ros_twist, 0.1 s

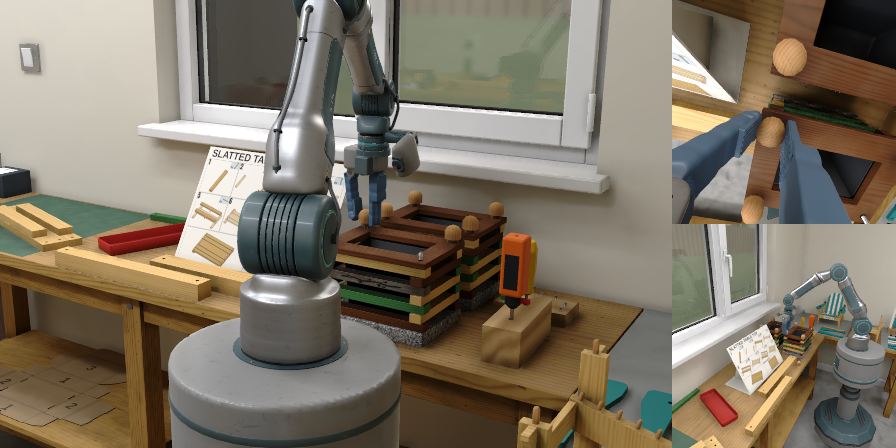R 559 -31 188, -1 0 -100, -39 -92 1, 29. Base. Camera -1130 -325 647, 94 21 -27, 22 -98 0

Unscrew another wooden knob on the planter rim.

twist: {linear: {x: -0.004, y: -0.002, z: 0.003}, angular: {x: 0.00, y: 0.00, z: 0.00}}
gripper: {position: 0.043}
cmd_vel: {linear: {x: 0.000, y: 0.000}, angular: {z: 0.00}}
